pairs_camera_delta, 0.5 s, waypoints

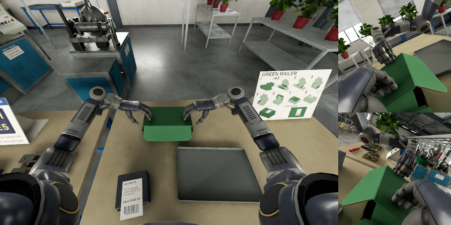R 121 40 601, -43 73 53, -90 -35 -26, 65, tips 15 7 124, 21 87 125, 4 87 125, -13 87 122, -27 89 109. L -139 41 600, 44 73 53, -90 36 25, 65, tips 15 -7 124, 21 -86 125, 4 -87 125, -13 -87 122, -27 -89 109. Base. Head 0 50. Camera 1378, 0 -64 -77

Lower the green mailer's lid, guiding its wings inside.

R: position x=-2 y=-41 z=-18 rotation rx=-21.4 ry=-1.9 rz=+4.9 grip=-1 thumb thumb_x=+0 thumb_y=+0 thumb_z=+0 index index_x=+0 index_y=+0 index_z=+0 middle middle_x=+0 middle_y=-1 middle_z=+0 ring ring_x=+0 ring_y=+0 ring_z=+0 little little_x=-1 little_y=+0 little_z=+0 | L: position x=+1 y=-42 z=-18 rotation rx=-20.9 ry=+2.0 rz=-4.8 grip=-1 thumb thumb_x=+1 thumb_y=+0 thumb_z=+0 index index_x=+0 index_y=-1 index_z=+0 middle middle_x=+0 middle_y=+2 middle_z=+0 ring ring_x=+0 ring_y=+0 ring_z=+0 little little_x=+0 little_y=+0 little_z=-1 | base forward=+0 left=+0 turn_left=+0.0 | head pan=+0.0 tilt=-0.1
